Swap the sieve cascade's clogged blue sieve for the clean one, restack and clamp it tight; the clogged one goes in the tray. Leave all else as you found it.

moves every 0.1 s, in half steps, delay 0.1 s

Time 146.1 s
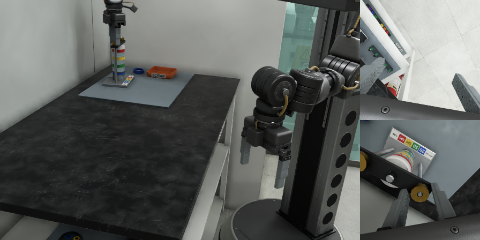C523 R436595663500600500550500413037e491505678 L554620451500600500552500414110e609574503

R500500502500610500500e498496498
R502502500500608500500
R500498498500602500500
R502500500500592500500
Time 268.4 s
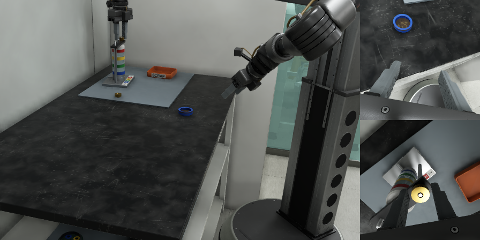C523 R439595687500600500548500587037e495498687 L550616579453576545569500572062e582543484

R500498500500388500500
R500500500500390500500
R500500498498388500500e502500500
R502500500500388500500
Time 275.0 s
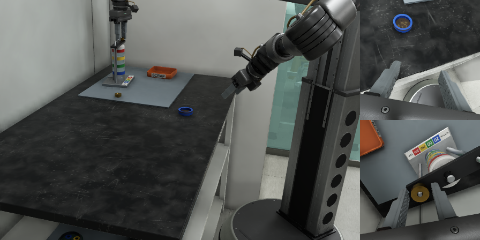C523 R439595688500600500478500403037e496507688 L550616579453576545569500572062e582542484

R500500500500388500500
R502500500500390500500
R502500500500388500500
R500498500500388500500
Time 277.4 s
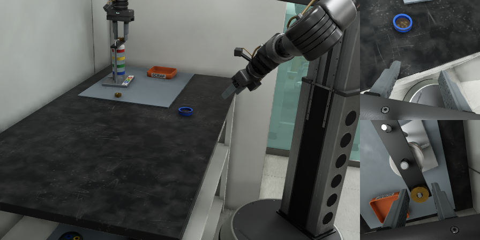C523 R439595688500600500403500524037e495497688 L550616579453576545569500572062e582543484

hold
hold
hold
R502498498500500500493
hold
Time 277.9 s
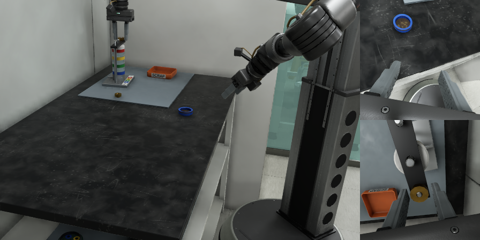C523 R439595688500600500401500514037e495497687 L550616579453576545569500572062e582543484

R500498500
R500500500500500500493
R500500500500500500493
hold
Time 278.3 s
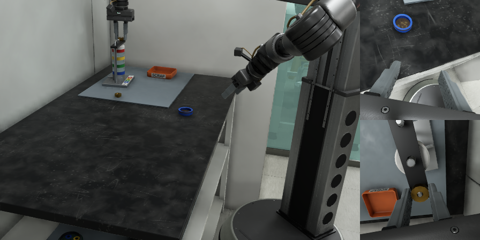C523 R439595687500600500401500514027e495497687 L550616579453576545569500572062e582543484

hold
R500500500500500500493
R500500500500514500504
R500500500500538500500
R500500500500566500500
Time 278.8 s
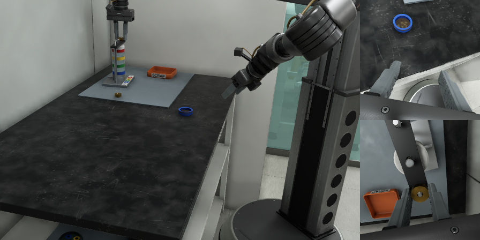C523 R439595687500600500403500526027e495497688 L550616579453576545569500572062e582543484

R500500500500590500500
R500500500500606500500
R500500500500610500500
R500500500500610500500
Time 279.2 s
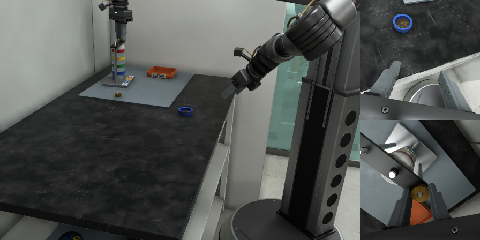C523 R439595687500600500436500577027e495499688 L550616579453576545569500572062e582543484

R500500500500612502500
R500500500500612502500
R500500500500612500500
R500500500500612500500
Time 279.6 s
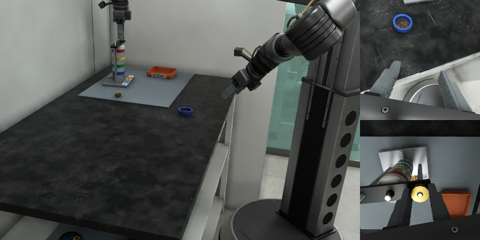C523 R439595687500600500522500598027e496503688 L550616579453576545569500572062e582543484

R500500500500610500500
R500500500500610500500
R500500500500612500500
R500500500500612500500
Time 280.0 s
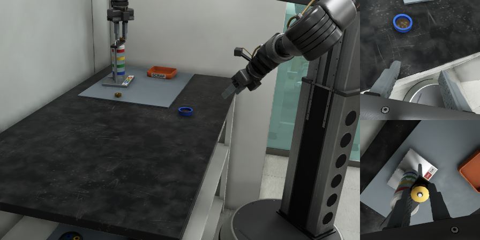C523 R439595687500600500580500560027e496505688 L550616579453576545569500572062e582543484

R500500500500610500500
R500500500500610500500
R500500500500610500500
R500500500500612500500e498496498
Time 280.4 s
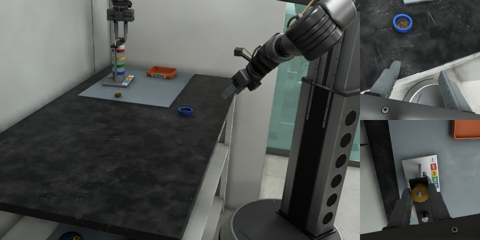C523 R439595687500600500597500474027e496508688 L550616579453576545569500572062e582543484

R500500500500612500500
R500500500500610500500
R500500500500610500500e500502500
R500500500500612500500
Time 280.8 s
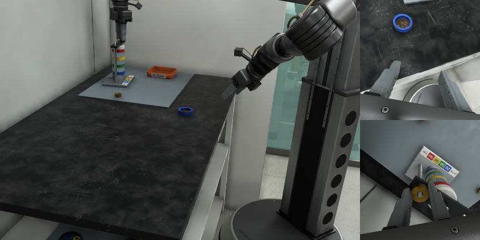C523 R439595687500600500556500417027e496508688 L550616579453576545569500572062e582542484

R498500500500612500500e497498496
R498500500500614500500
R498500500500612500500e498496498
R498500500500608500500
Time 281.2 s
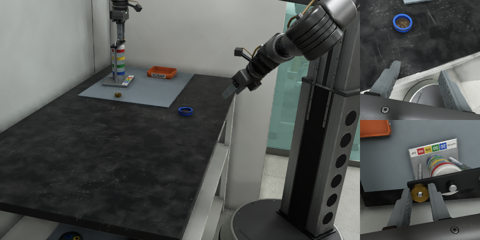C523 R439595687500600500479500402027e496508688 L550616579453576545569500572062e582543484

R500500500500602500500
R502500500500578500500
R502500500500540500504
hold
